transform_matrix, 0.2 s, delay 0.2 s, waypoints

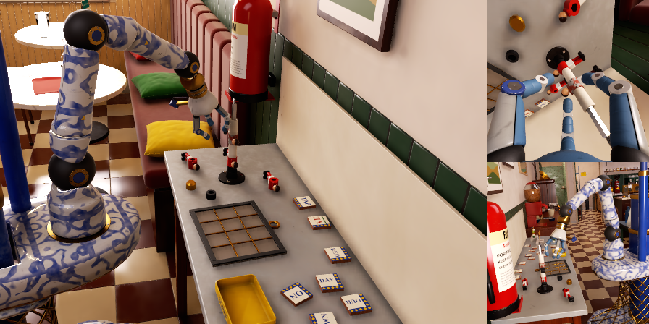R 519 134 194, 42 14 -90, 85 30 44, 50, tips 0 -33 146, 28 16 147, -29 17 147. Base. Camera -140 -1165 841, 45 76 -46, 87 -49 4
matrix: -0.328 0.846 0.419 0.519 0.945 0.299 0.136 0.134 -0.010 0.441 -0.898 0.194; gripper: 0.050; thumb: 0.000 -0.033 0.146; index: 0.028 0.016 0.147; middle: -0.029 0.017 0.147
base: 0.000 0.000 0.000

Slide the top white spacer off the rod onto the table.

matrix: -0.237 0.888 0.395 0.572 0.971 0.214 0.103 0.127 0.007 0.408 -0.913 0.204; thumb: 0.000 -0.033 0.147; index: 0.029 0.017 0.147
base: 0.000 -0.001 0.000
